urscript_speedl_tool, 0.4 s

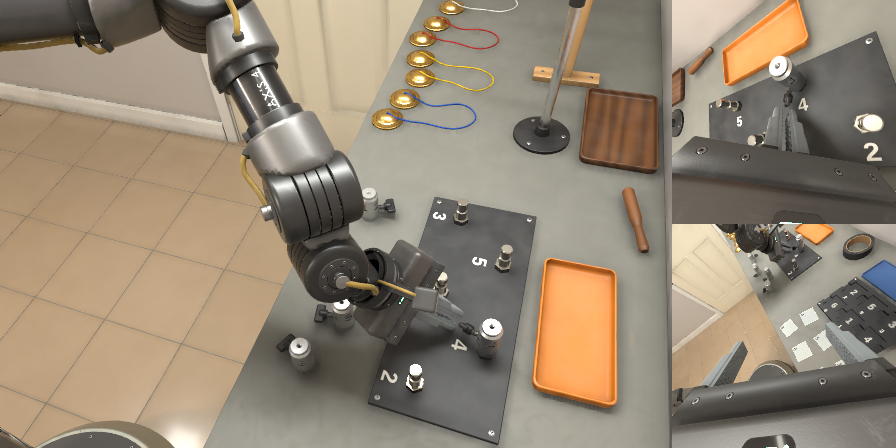R -249 400 -34, 38 64 67, 76 19 -62, 110. L 91 613 348, 68 73 5, -56 56 -60, 7. Camera 658, -7 77 64, 100 9 0

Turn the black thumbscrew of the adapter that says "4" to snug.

speedl(in_tool([0.000, 0.000, 0.000, 0.00, 0.00, 0.00]), a=5) # right
rq_move(0) # right
speedl(in_tool([0.033, -0.066, -0.011, -0.61, 0.00, -0.32]), a=5) # left
rq_move(181) # left
